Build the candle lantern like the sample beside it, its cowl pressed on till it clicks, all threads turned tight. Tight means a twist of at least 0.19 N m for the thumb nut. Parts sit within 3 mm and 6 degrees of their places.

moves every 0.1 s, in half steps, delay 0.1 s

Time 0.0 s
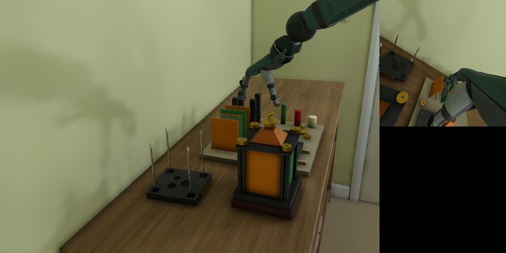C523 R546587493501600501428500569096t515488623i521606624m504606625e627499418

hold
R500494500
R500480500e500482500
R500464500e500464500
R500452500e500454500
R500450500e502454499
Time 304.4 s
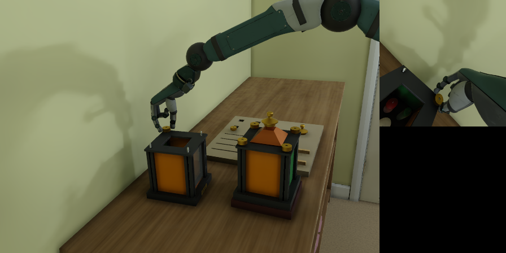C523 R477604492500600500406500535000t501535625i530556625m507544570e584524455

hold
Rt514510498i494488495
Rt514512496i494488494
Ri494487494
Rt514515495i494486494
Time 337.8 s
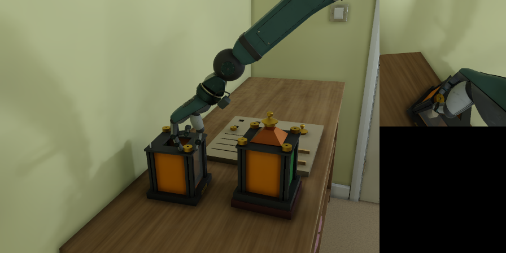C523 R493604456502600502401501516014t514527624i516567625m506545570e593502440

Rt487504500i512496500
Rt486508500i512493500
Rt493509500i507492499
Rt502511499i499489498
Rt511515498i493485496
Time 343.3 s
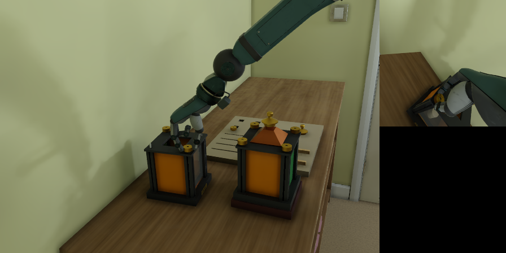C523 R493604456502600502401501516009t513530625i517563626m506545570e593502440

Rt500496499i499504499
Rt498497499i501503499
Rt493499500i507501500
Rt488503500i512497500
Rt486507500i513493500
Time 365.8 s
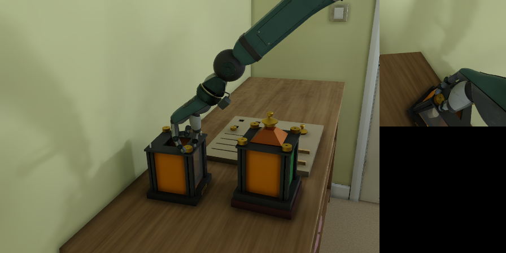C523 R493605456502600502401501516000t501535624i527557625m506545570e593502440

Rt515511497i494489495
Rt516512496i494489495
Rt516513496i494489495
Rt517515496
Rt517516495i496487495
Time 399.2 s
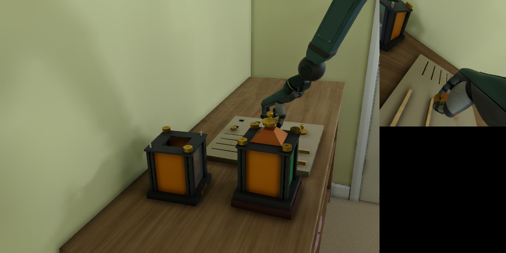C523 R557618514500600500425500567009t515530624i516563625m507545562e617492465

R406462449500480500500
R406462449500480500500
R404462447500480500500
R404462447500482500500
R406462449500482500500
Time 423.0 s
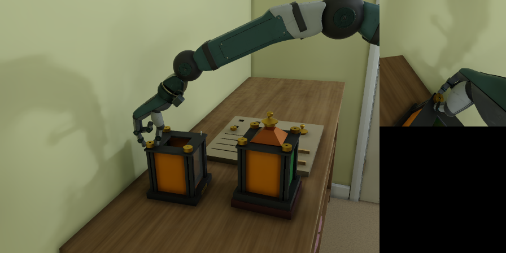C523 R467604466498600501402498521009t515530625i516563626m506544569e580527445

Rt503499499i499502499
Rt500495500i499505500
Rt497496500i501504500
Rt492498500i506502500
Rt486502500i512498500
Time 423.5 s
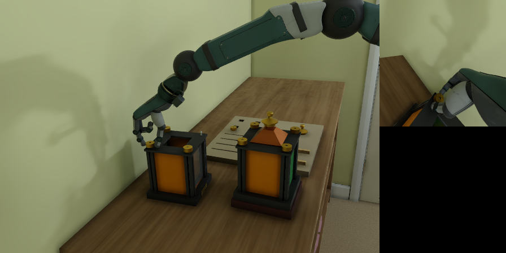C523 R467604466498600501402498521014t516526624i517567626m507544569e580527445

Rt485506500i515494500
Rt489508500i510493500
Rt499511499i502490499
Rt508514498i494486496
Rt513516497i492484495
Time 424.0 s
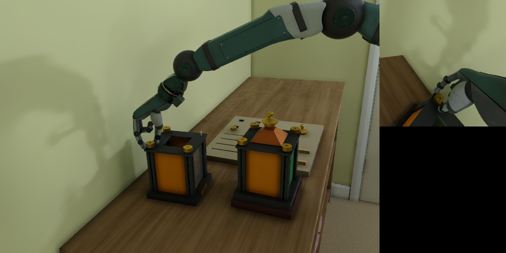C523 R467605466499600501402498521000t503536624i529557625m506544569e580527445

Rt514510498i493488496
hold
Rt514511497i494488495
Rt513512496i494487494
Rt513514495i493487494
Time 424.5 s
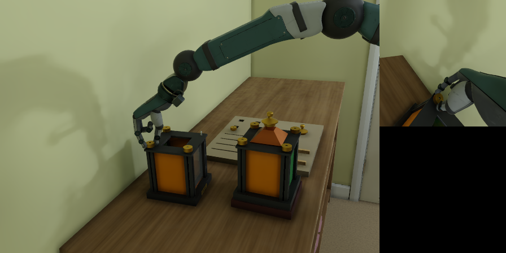C523 R467604466498600501402498521004t507533625i526559626m506544569e580527445

Rt513515494
Rt513516494i495485494
Rt511518494i497484494
hold
Rt503500500i497501500
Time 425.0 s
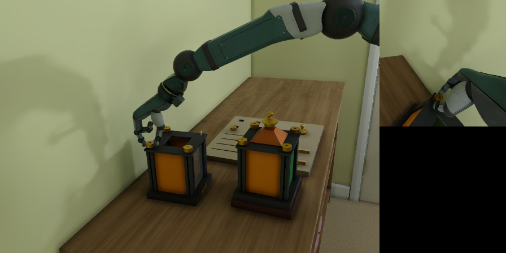C523 R467605466498600501402498521008t516530625i516562626m506544569e580527445

Rt502497500i499504500
Rt501496499i500505499
Rt496497499i504503499
Rt489500500i510500500
Rt485505500i514496500
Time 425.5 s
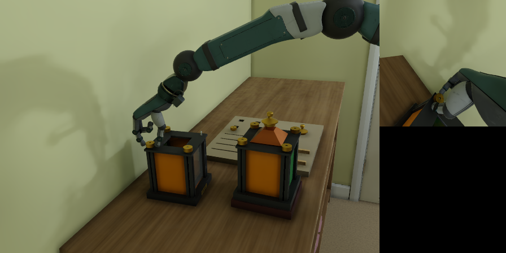C523 R467604466498600501402498521015t513526624i519567625m506544569e580527445

Rt487507500i513493500
Rt495509499i506491499
Rt505513499i497488498
Rt511516498i491484496
R500500500t514511499
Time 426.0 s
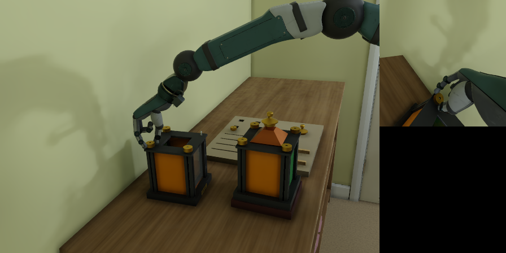C523 R467604466498600501402498521001t503535624i529558625m506544569e580527445

Ri494488495
Rt514511497i495488495
Ri494487494
Rt514513495i493487494
Rt514514495
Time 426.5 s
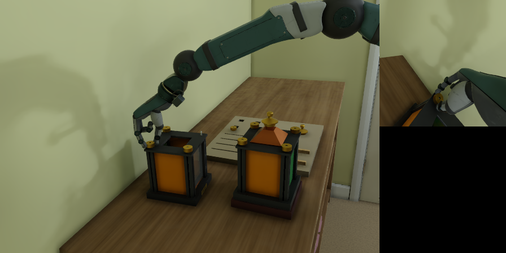C523 R467604466498600501402498521005t507532625i525560626m506544569e580527445

Rt513516494i494485493
Rt512517494i495484494
Rt511518494
Rt505501500i497500500
Rt503498500i499502500
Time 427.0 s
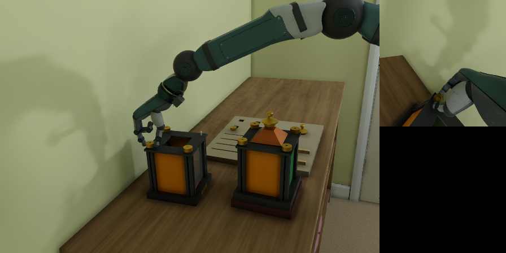C523 R467604466498600501402498521010t517529625i515564626m506544569e580527445

Rt501496499i499504499
Rt498497499i502503499
Rt492499499i508501499
R500500500t486503500i513497500
Rt485507500i514494500
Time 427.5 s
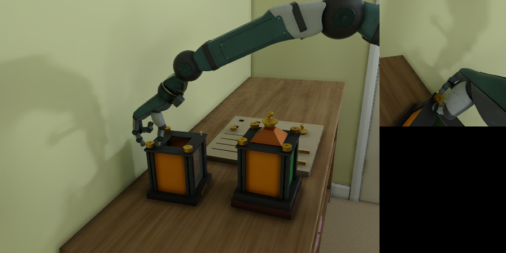C523 R467605466499600501402498521014t510527624i522567625m506544569e580527445

Rt491508500i509492500
Rt501511500i500490499
Rt509515498i493485496
Rt512516497i491484495
Rt514511498i493488496
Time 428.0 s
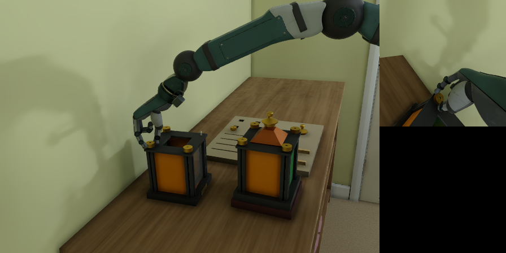C523 R467605466499600501402498521001t503535624i528558625m506544569e580527445

hold
Rt514512497i494488495
Rt514514496i494487494
Rt513516494
Rt512517494i495485494
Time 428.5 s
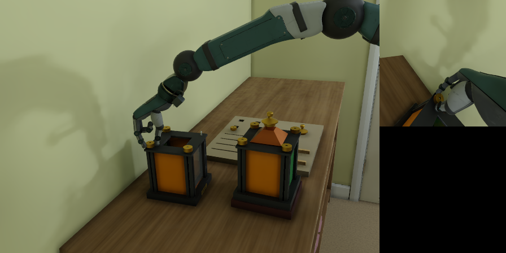C523 R467605466498600501402498521007t510531625i523561626m506544569e580527445

Rt511518493
Ri496483493
Ri498483494
Rt502499499i497502499
Rt500496500i500505500
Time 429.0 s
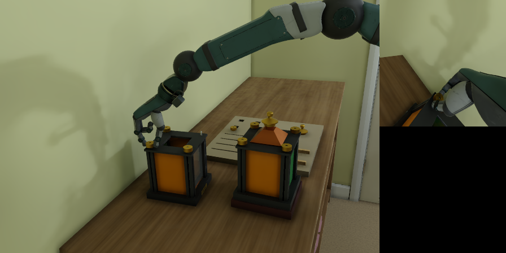C523 R467605466498600501402498521009t519530624i515563626m507544569e580527445

Rt498496500
Rt494498500i505503500
Rt488501500i511499500
Rt484505500i514495500
Rt488508500i512493500
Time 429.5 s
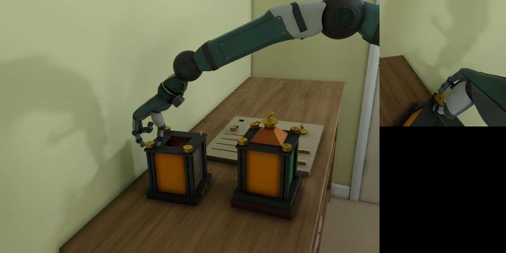C523 R467605466498600501402498521012t507528625i525566626m506544569e580527445

Rt497510499i504491499
Rt507514498i496487497
Rt512516497i492484495
Rt514510498i493488496
Rt513510498
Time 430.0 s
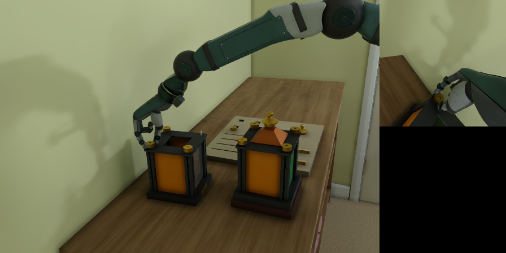C523 R467605466498600501402498521000t504535624i528557625m506544569e580527445

Rt513511497i493488495
Rt513512496
Rt513514495i493487494
Rt514515495
Rt513516494i494486493
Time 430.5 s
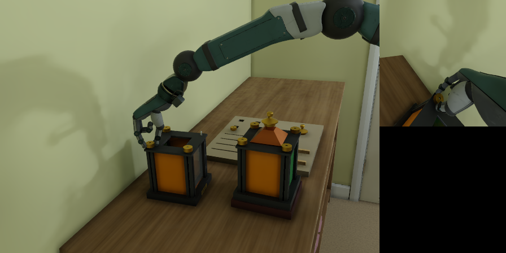C523 R467605466498600501402498521006t510531624i522561626m506544569e580527445

Ri496484494
Rt510518494
Rt504500500i498501500
Rt502497500i498504500
Rt501496500i499504500
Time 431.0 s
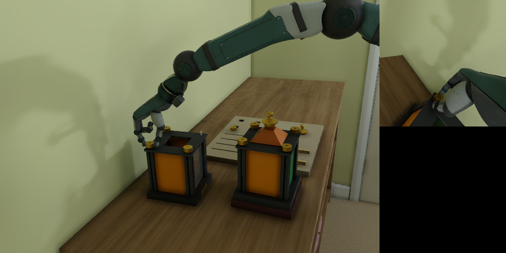C523 R467605466498600501402498521011t517528625i516565626m506544569e580527445

Rt497497499i502503499
Rt491500500i509500500
Rt486504500i514497500
Rt486507500i514494500
Rt493509499i507492499
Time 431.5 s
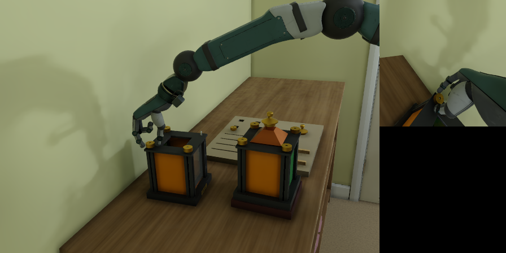C523 R467605466498600501402498521010t504529625i528564626m506544569e580527445

Rt502512499i498488498
Rt510515498i492484496
Rt512515497i492484495
Rt514511498i494488495
Ri494488495
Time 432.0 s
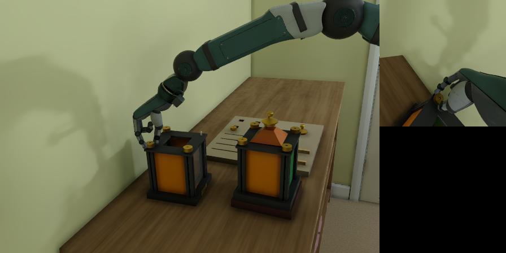C523 R467605466498600501402498521001t504535624i528557626m506544569e580527445

Rt514511497i493488495
Rt514513496i493487494
Rt514514495i493487494
Rt514516494
Ri495485494
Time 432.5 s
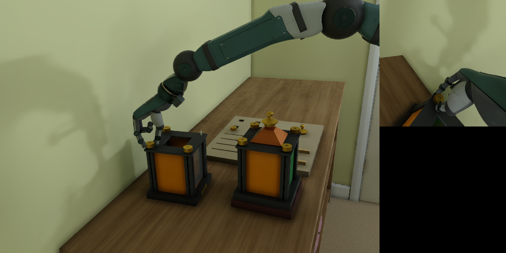C523 R467605466498600501402498521007t510531625i522562626m506544569e580527445

Rt512518494
Ri498483494
Rt505499499i497502499
Rt503496499i497505499
Rt500496499i500504499
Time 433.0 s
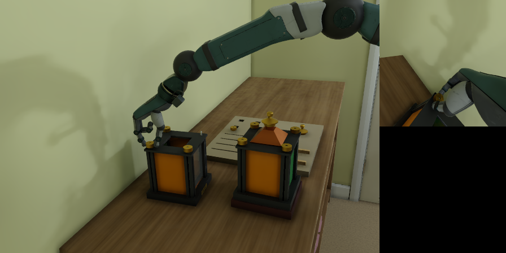C523 R467605466498600501402498521012t517528624i515565625m506544569e580527445

Rt493498500i506502500
Rt487502500i512498500
Rt484506500i514494500
Rt489508500i510492500
Rt499510499i502490499
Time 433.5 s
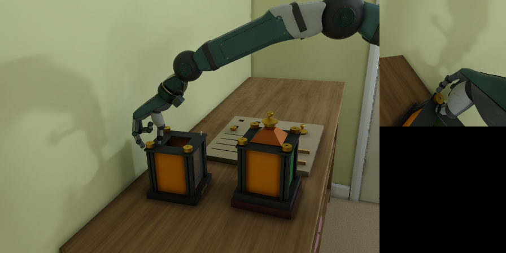C523 R467605466499600501402498521008t502530624i530562625m506544569e580527445

Rt509514498i495486497
Rt513516497i492484495
Rt514511499i493488496
Rt513511498i493488495
Rt514512497i493488495
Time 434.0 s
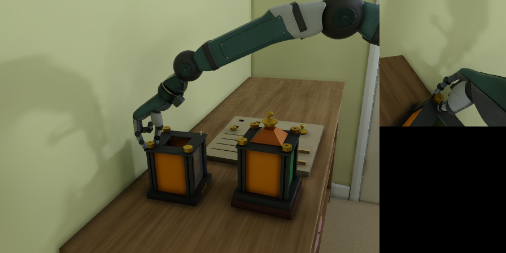C523 R467604466498600501402498521002t505534625i528558626m506544569e580527445

Rt514513496i493487494
Rt514514495
Rt514515494i494485493
Rt513517494i495484494
Rt512518494i496484494
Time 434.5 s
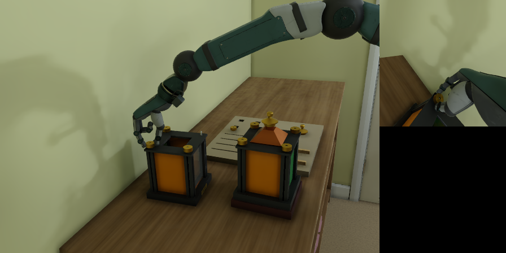C523 R467605466498600501402498521008t511530624i520562626m506544569e580527445

hold
Rt504500499i497501499
Rt502497499i498504499
Rt500496499
Rt496498500i504502500
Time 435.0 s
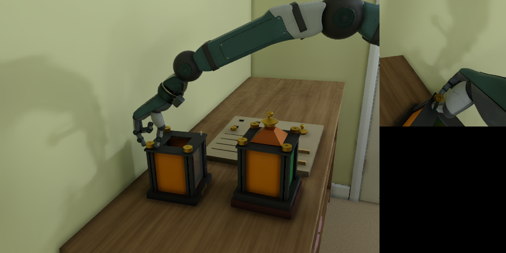C523 R467605466499600501402498521013t518527624i515566625m507544569e580527445

Rt489501500i510499500
Rt485505500i514496500
Rt486507500i513493500
Rt494509500i505492500
Rt505513499i497488498
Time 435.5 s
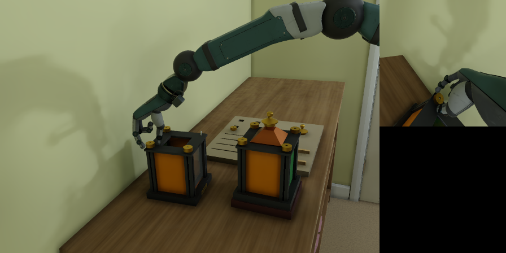C523 R467605466498600501402498521006t501532624i531561625m506544569e580527445

Rt512516497i492484495
Rt515511499i493487496
Rt514510498
Ri493488495
Rt513512496i493487494
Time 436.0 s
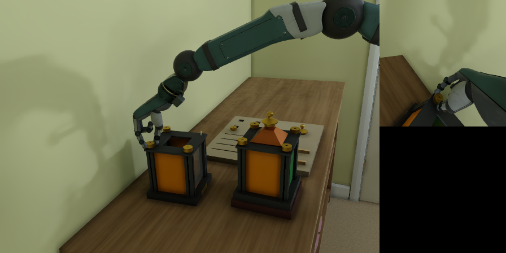C523 R467604466498600501402498521003t506533625i528558626m506544569e580527445

Rt513514495i493487493
Rt513515494i493486493
Rt512516494i494485494
Rt511517494i496484494
Rt509518494
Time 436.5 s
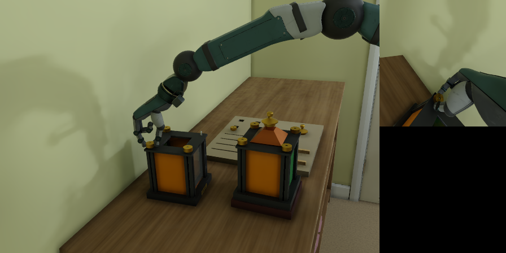C523 R467605466499600501402498521008t515530624i517562626m506544569e580527445

Rt503500500i498500500
Rt501498499i499503500
Rt501496500i499505500
Rt498497500i502504500
Rt492499500i507501500
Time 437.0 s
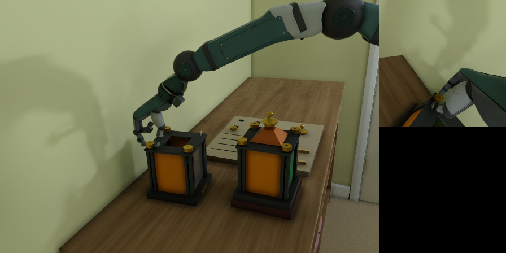C523 R467605466498600501402498521014t517527624i515567626m507544569e580527445

Rt486503500i513497500
Rt485507500i514493500
Rt491508499i509492499
Rt501511499i500490498
Rt509514498i493486496
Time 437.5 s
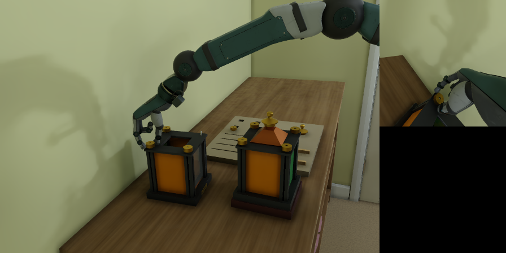C523 R467605466498600501402498521002t502534624i530559625m506544569e580527445

Rt512515497i491484495
Rt514510498i494488496
Ri495489496
Rt514511497i495488495
Rt514513496i494488494
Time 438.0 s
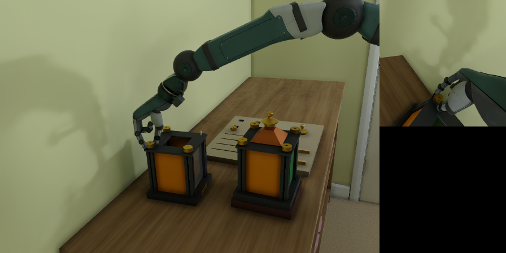C523 R467605466498600501402498521003t506533625i527558626m506544569e580527445

Rt513514495i493487494
Rt514515495
Rt513517494i495485494
Ri497484494
hold
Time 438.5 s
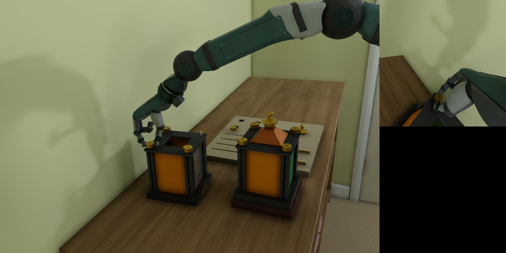C523 R467605466498600501402498521008t515530625i517563626m506544569e580527445

Rt503499499i498502500
Rt502496499i499505500
Rt500496500
R500500500t495498500i505502500
Rt488501500i511499500
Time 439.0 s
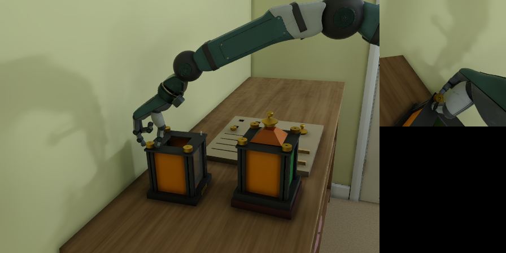C523 R467605466499600501402498521015t516526624i516567626m506544569e580527445

Rt485506500i515495500
Rt488508500i511493500
Rt497510500i504491499
Rt506513499i495487497
Rt512516497i492484495
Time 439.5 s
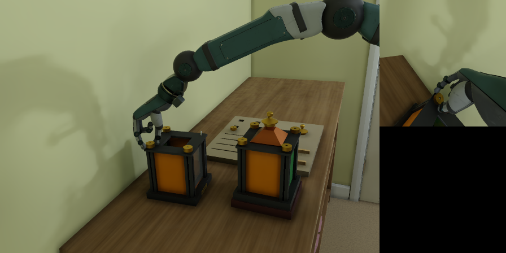C523 R467605466499600501402498521002t503535625i530558625m506544569e580527445

R500500500t514511498i493487496
Ri494488495
Rt514511497i494488495
Rt513512496i493487494
Rt514514495
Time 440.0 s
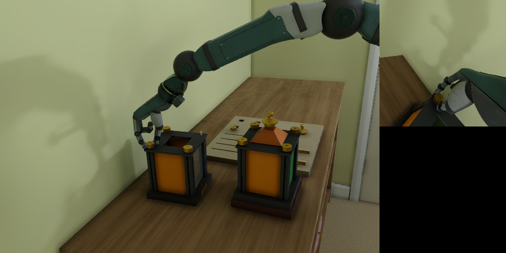C523 R467605466498600501402498521004t506533625i526560626m506544569e580527445

Rt514515494i494486493
Ri494485494
Rt512517494
Rt511518494
Rt505500500i498500500
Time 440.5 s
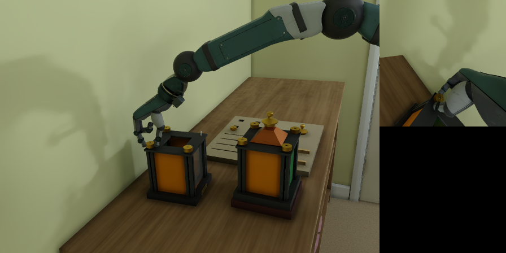C523 R467605466498600501402498521009t515530625i516563626m506544569e580527445

Rt503497500i498503500
Rt502496499i499504499
Rt497497499i502503499
Rt491500500i509500500
Rt485504500i514496500
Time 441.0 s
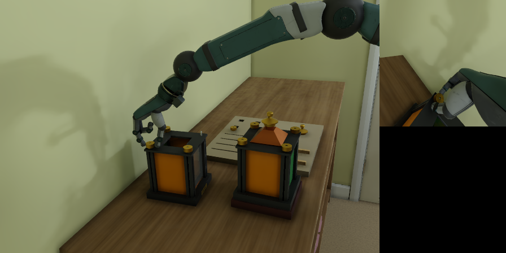C523 R467605466498600501402498521015t515526624i518567625m506544569e580527445

Rt485507500i513493500
Rt492509499i507492499
Rt503512499i499489498
Rt511515498i493485496
Rt513516497i492484495
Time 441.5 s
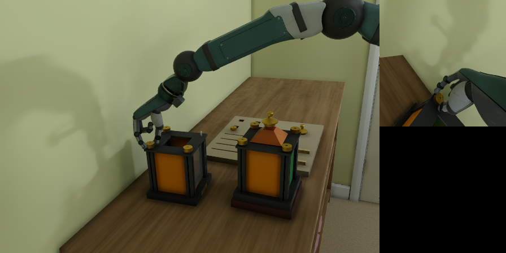C523 R467605466499600501402498521001t503535624i530558625m506544569e580527445

Rt514511499i493488496
Rt514511498i493488495
Rt514512496i493488494
Rt514514495i493487494
Rt513515494i493486493
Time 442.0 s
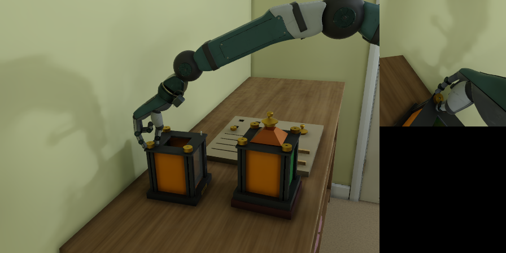C523 R467605466499600501402498521006t508532625i526560626m506544569e580527445

Rt512516494
Rt511518494i495484494
hold
hold
Rt502498500i498502500
